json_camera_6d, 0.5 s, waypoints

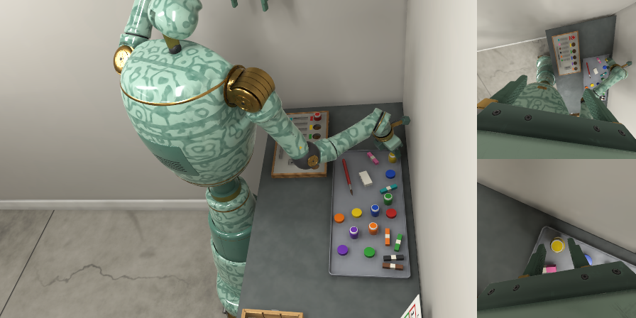R 574 -31 1699, 49 46 74, 44 59 -67, 43. L 36 -506 1499, 23 66 72, 82 27 -51, 110. Base. Camera 1390, -23 -66 -72
{"right": {"position": [0.574, -0.031, 1.699], "rotation": [0.748, -0.658, -0.086, 0.445, 0.594, -0.671], "gripper": 0.043}, "left": {"position": [0.036, -0.506, 1.499], "rotation": [0.530, -0.701, 0.476, 0.817, 0.272, -0.508], "gripper": 0.110}, "base": [0.000, 0.000, 0.000]}

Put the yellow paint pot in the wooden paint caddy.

{"right": {"position": [0.581, -0.015, 1.716], "rotation": [0.749, -0.657, -0.087, 0.444, 0.595, -0.670], "gripper": 0.043}, "left": {"position": [0.036, -0.506, 1.499], "rotation": [0.530, -0.701, 0.476, 0.817, 0.273, -0.508], "gripper": 0.110}, "base": [0.000, 0.000, 0.000]}
